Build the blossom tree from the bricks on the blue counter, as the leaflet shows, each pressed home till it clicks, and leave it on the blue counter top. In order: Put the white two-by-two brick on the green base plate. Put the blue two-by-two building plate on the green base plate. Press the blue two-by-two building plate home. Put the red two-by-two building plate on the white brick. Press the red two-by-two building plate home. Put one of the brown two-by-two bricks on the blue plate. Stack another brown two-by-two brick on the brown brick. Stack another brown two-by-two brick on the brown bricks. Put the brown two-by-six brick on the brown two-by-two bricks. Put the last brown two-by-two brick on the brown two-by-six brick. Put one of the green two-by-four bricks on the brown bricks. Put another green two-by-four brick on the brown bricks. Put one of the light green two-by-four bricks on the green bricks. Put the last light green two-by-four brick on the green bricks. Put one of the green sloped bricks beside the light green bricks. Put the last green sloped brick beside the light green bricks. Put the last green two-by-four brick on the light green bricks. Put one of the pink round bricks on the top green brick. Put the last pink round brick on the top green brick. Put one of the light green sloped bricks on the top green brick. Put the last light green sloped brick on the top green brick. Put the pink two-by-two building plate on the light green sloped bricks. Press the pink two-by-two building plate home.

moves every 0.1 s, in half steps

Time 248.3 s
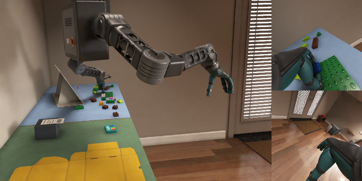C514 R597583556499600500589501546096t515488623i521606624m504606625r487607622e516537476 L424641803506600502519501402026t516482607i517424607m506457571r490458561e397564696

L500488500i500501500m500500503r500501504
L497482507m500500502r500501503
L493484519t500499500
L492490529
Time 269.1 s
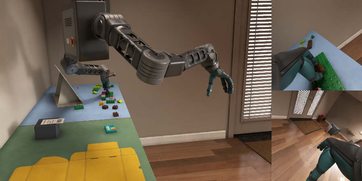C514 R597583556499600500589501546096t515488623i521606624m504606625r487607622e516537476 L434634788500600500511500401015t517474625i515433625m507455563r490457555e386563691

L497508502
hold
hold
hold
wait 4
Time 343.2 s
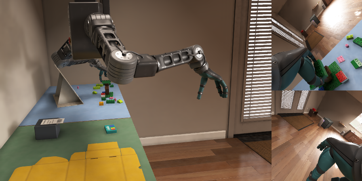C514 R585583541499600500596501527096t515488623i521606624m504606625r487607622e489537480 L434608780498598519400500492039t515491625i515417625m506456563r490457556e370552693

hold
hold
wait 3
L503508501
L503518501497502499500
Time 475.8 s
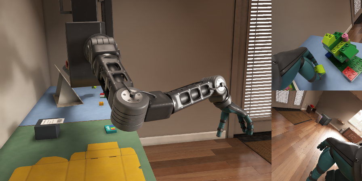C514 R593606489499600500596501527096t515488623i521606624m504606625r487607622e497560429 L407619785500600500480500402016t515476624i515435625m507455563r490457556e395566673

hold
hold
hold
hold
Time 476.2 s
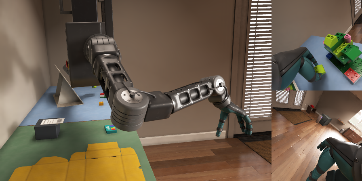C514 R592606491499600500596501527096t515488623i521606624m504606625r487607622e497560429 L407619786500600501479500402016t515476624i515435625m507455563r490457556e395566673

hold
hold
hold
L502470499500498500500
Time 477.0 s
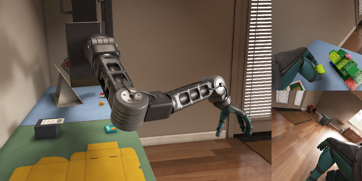C514 R592606491499600500596501527096t515488623i521606624m504606625r487607622e497560429 L413597786499600501486501401016t515476624i515435625m507455563r490457556e392562674

L607412496500488500500
L626454496500488500500e525480529
L619490496500488500500e527482528
L578524497
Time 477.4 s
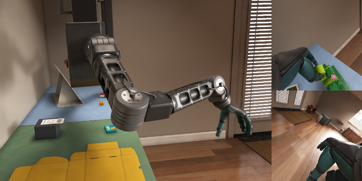C514 R593606491499600500596501527096t515488623i521606624m504606625r487607622e497560429 L436590786499600502494501400016t515476624i515435625m507455563r490457556e396558679

L534538498
L506532499
hold
hold
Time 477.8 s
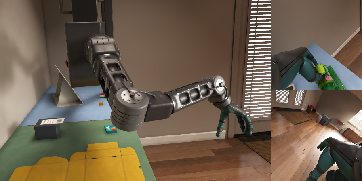C514 R593606491499600500596501527096t515488623i521606624m504606625r487607622e497560429 L438594785499600501494501400016t515476624i515435625m507455563r490457556e397559680

hold
hold
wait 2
L498506501
L497514502501500497500
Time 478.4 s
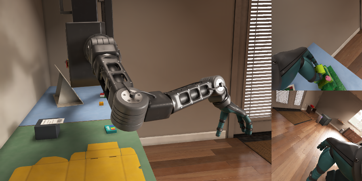C514 R593606491499600500596501527096t515488623i521606624m504606625r487607622e497560429 L438595785499600501494501400016t515476624i515435625m507455563r490457556e397559679

L497524502
L498526501
L498522501
L497514502
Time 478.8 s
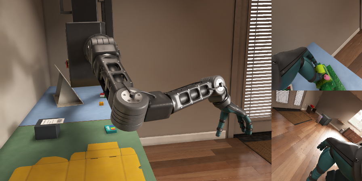C514 R593606491499600500596501527096t515488623i521606624m504606625r487607622e497560429 L438599786500600502494502400016t515476624i515435625m507455563r490457556e398561679

L495510503
L494510501
L496508500
hold
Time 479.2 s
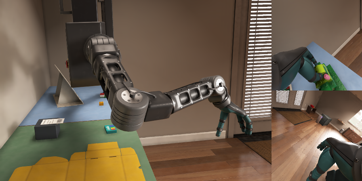C514 R593606491499600500596501527096t515488623i521606624m504606625r487607622e497560429 L437601786500600502494502400016t516476624i515435625m507455563r490457556e398561678

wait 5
L500504500498504501500t500485496r500499500
L500504500498506501500
L501504502
L501502502500502500500
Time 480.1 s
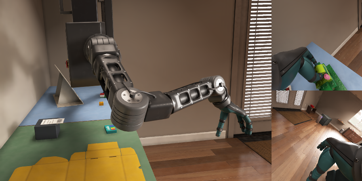C514 R593606491499600500596501527096t515488623i521606624m504606625r487607622e497560429 L437601786500600501491501400016t516476624i515435625m507455563r490457556e398561679

L500502500
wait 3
L499502498
Lt499486496i502514496
hold
hold
L498508497t500476493i504523492m500500501r500501501
L497514495t502464486i507534484
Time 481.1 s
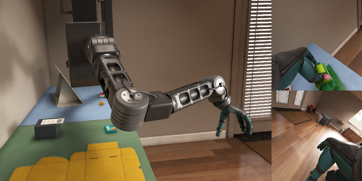C514 R593606491499600500596501527096t515488623i521606624m504606625r487607622e497560429 L437601786500600501491501400016t516476624i515435625m507455563r490457556e398561679

L496520493t502462484i507536482
L492524491i507537482r500500499
L492526491m500500499
L491528489
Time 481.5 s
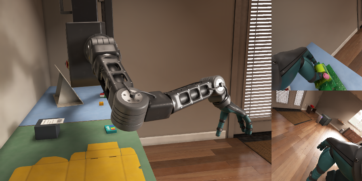C514 R593606491499600500596501527096t515488623i521606624m504606625r487607622e497560429 L437602786501600502491502400014t516474623i515435625m507455563r490457556e397562678

L491528489
Lt503464485i507538481
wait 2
L493520492t501481494i503521493
L495512496t499500500i499500500
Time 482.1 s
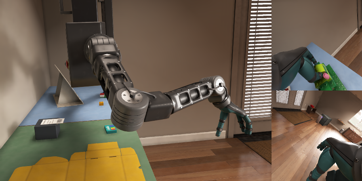C514 R593606491499600500596501527096t515488623i521606624m504606625r487607622e497560429 L437602786501600502491502400015t517474623i515434625m507455563r490457556e397562678

L498506497t500502500i500498500
L500500500t500504500i501496500
L502494503t500509500i501491500m500501503r500501502
L502488503t499508501i500491500m500501506r500501505
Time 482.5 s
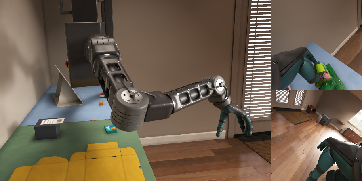C514 R593606491499600500596501527096t515488623i521606624m504606625r487607622e497560429 L437602786500600501491501400022t517479624i516429626m507455563r490458556e398561678

L501474502t499504501i500495500r500501505
L500456500m499500506r500501506e494482506
L503444501t499499500i500501500m499500505r500501505
L500446500m500500505r500501504
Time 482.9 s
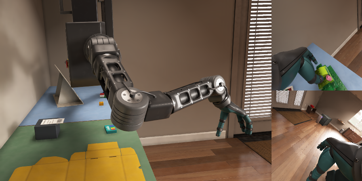C514 R593606491499600500596501527096t515488623i521606624m504606625r487607622e497560429 L437596786500600501491501400029t516483624i516423626m506456570r490459563e397559679

L500466500
L500486500r500500501
hold
hold
Lt500501500i500498500
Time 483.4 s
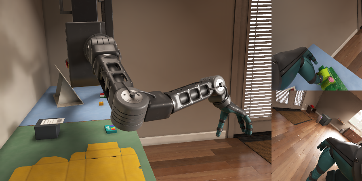C514 R593606491499600500596501527096t515488623i521606624m504606625r487607622e497560429 L437590786500600501491501400028t515483624i515424626m507456574r490460566e397558680

Lt500507501i499491501
Lt499517501i499481500
Lt500524499i500478499
Lt500522497i500481497
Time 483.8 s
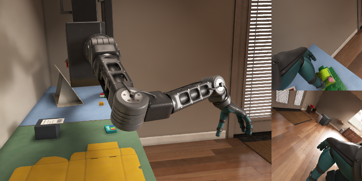C514 R593606491499600500596501527096t515488623i521606624m504606625r487607622e497560429 L437590786500600501491501400059t515503625i515402626m507456574r490460566e397558680

Lt501513498i501489498
hold
hold
hold
hold
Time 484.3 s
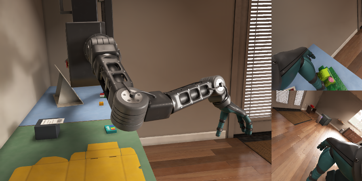C514 R593606491499600500596501527096t515488623i521606624m504606625r487607622e497560429 L437590786500600501491501400072t515512623i515394624m507456574r490460566e397558680

L503472489500486500500t500489501i500511501
L508448474500470500500
L520444436501448502500t500487500i500515497
L530470402498430501500t500490495i500514488e487510487
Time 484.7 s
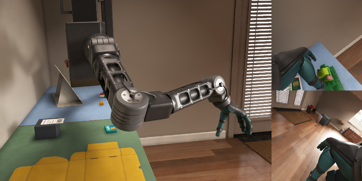C514 R592606491499600500596501527096t515488623i521606624m504606625r487607622e497560429 L440582778499600502516502401050t516498624i515411623m507456574r490460566e396558679

L531522397500420500500t500488489i501515483
L526572419498416501500t500488484i501510487
L517606447498416501500t500490487i500503494
L513618467498418501500t500495493i500502499e545520517
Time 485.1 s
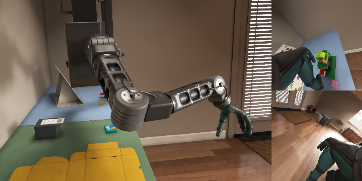C514 R593606491499600500596501527096t515488623i521606624m504606625r487607622e497560429 L444596763499600501567501426029t516483608i516423608m507456574r490460566e398563678

L506626480498418501500t499501500e558522519
L503630486501418502500t500499499i500501500e572526519
L503630493501424502500
L502624496500434500500
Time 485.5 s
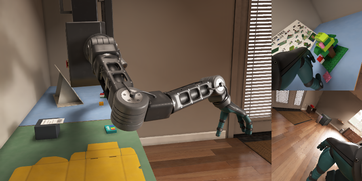C514 R593606491499600500596501527096t515488623i521606624m504606625r487607622e497560429 L445622761498600500596502471027t516482607i516425608m507456574r490460566e412568681

L502596496500458500500
L501566497500478500500
L500534500
hold
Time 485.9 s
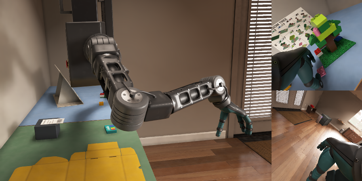C514 R593606491499600500596501527096t515488623i521606624m504606625r487607622e497560429 L445634760498600500599502486027t516482606i516425608m507456574r490460566e422572682

hold
hold
hold
L500512500
L500524500
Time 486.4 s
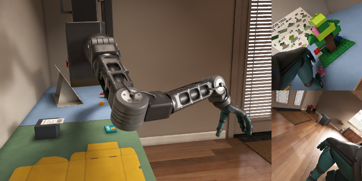C514 R592606491499600500596501527096t515488623i521606624m504606625r487607622e497560429 L445635761498600500599502486027t516482606i516425608m507456574r490460566e422572682

L501534497499502498500
L502534499
L500530500
L500524500t501496500i501505500
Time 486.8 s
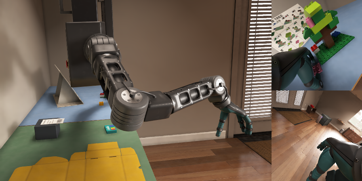C514 R593606491499600500596501527096t515488623i521606624m504606625r487607622e497560429 L445642760499600499599501485026t516482606i516425608m507456574r490460566e424574681

L500516500
L500510500t501496500i501505500
L500504500i500505500
L500502500i500505500
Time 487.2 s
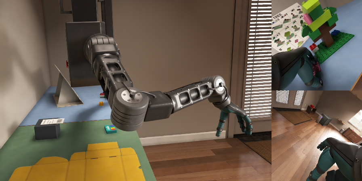C514 R593606491499600500596501527096t515488623i521606624m504606625r487607622e497560429 L445643760499600500599501485018t517477606i517432607m507456574r490460566e425575681

Lt500497500i500505500
Lt500499500i500500501
Lt500497499i500503499m500501499r500500499
Lt500492498i501508497m500500497r500500497
Lt501489496i502511495
Lm500500497r500500497
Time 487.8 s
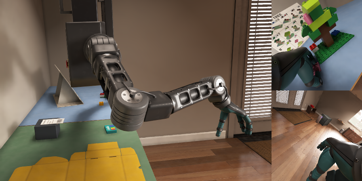C514 R593606491499600500596501527096t515488623i521606624m504606625r487607622e497560429 L445643760499600500599501485016t517476606i517433608m507456572r490460564e425575681

Lt501488496i502513495m500500497r500500497
L499488498500502500500m500500497
L499464498500504500500m500500497r500499497
L497430502503518501500e445480503
